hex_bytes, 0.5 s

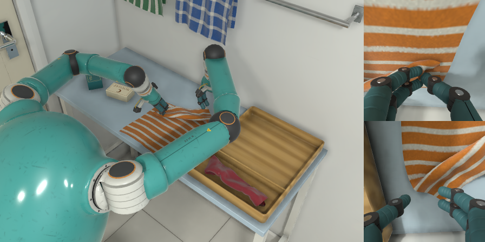R 118 901 1045, 3 100 2, -75 0 66, 43, tips 0 -31 146, 12 30 147, -12 29 147. L -77 933 1076, 32 89 34, -75 1 66, 0, tips 0 3 146, 12 -11 146, -12 -9 148. Base. Camera 966, 1 68 73, 100 -1 0

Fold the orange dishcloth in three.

8DF7F37947F28105CBA1E8007E67FF80080D80080081A80171D80E7D980A8767F7FFF80081B8038008008008007F1802800800800
